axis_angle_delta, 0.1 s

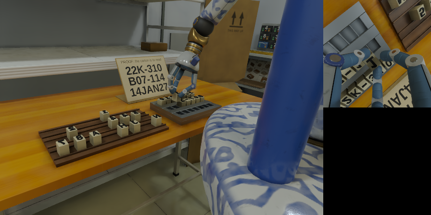R 469 218 90, -23 34 -91, 46 86 21, 24, tips 0 -22 146, 13 7 144, -20 13 146. Base. Camera -266 293 315, 93 -3 -37, -2 -100 5

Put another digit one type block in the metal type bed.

position: 0.0 0.0 -1.8; rotation: 0.00 0.01 1.00 1.0; gripper: 0.9; thumb: 0.0 0.5 -0.2; index: 0.0 0.0 0.0; middle: 0.4 -0.6 -0.3
base: 0.0 0.0 0.0
